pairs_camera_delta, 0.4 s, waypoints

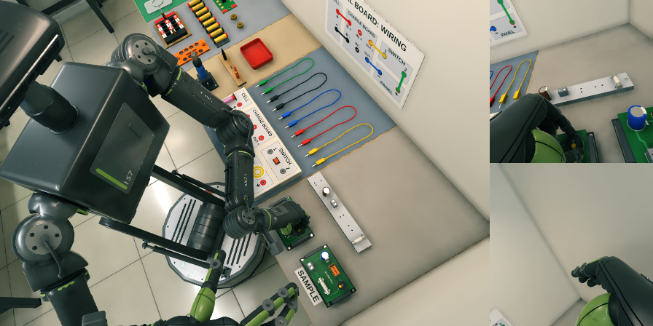R 12 158 454, 52 -61 60, 84 28 -46, 96, tips 15 -12 123, 21 106 124, 4 106 125, -13 107 122, -28 104 102. L 155 188 898, 42 57 70, -72 68 -12, 5, tips 15 -35 123, 15 -65 125, 7 -45 62, -10 -43 56, -22 -42 51. Camera 1749, -20 -41 -89

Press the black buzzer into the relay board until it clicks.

R: position x=+0 y=+0 z=+0 rotation rx=-0.1 ry=+0.1 rz=+0.0 | L: position x=+1 y=-1 z=-3 rotation rx=-0.4 ry=+0.3 rz=-0.6 grip=-5 thumb thumb_x=+7 thumb_y=-40 thumb_z=-24 index index_x=+10 index_y=+46 index_z=-27 middle middle_x=+0 middle_y=+0 middle_z=+0 ring ring_x=+0 ring_y=+0 ring_z=+0 little little_x=+0 little_y=+0 little_z=+0
